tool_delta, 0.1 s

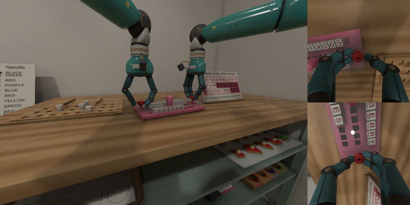R 175 78 450, 0 100 1, -33 -1 94, 19, tips 0 -19 146, 12 17 147, -12 17 147. L -48 85 356, -2 100 1, -98 -2 -19, 29, tips 0 24 146, 12 -22 147, -12 -23 146. Base. Head -14 14. Camera 136, 0 24 97, 100 0 0

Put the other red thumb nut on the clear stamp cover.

R500500500500500500485t500507498i500496499m500493498 L500500498500500500495t500496500i500503500m500503500 B500500500 E499500
